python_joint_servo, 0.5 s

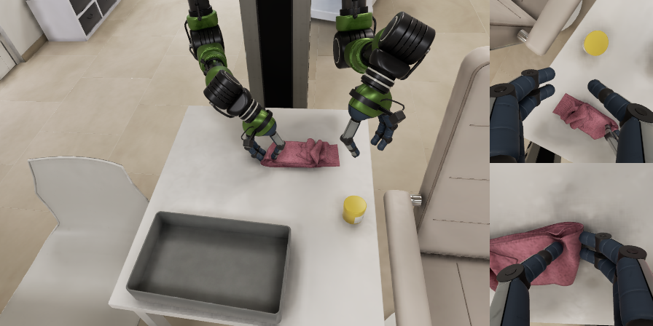R joints -21 5 102 40 -79 123, 478 28 22, 3 14 -99, -17 -98 -14, 20, tips 0 -19 146, 12 18 147, -12 17 147. L joints 12 17 113 35 -104 123, 575 270 171, 14 9 -99, 53 -85 -1, 40, tips 0 29 146, 12 -28 147, -12 -28 147. Torso joints 603. Base. Camera 1142 146 765, -63 -18 -75, -15 98 -11
right.servo_j([-0.373, 0.079, 1.774, 0.704, -1.386, 2.147])
right.gripper.move(0.020)
right.move_thumb(0.000, -0.019, 0.146)
right.move_index(0.012, 0.018, 0.147)
right.move_middle(-0.012, 0.017, 0.147)
left.servo_j([0.205, 0.305, 1.972, 0.611, -1.809, 2.153])
left.gripper.move(0.040)
left.move_thumb(0.000, 0.029, 0.146)
left.move_index(0.012, -0.028, 0.147)
left.move_middle(-0.012, -0.028, 0.147)
torso.move(0.603)
base.move(0.000, 0.000, 0.000)

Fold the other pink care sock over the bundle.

right.servo_j([-0.381, 0.085, 1.766, 0.700, -1.379, 2.152])
right.gripper.move(0.003)
right.move_thumb(0.000, -0.010, 0.146)
right.move_index(0.012, 0.009, 0.147)
right.move_middle(-0.012, 0.008, 0.147)
left.move_middle(-0.012, -0.027, 0.147)
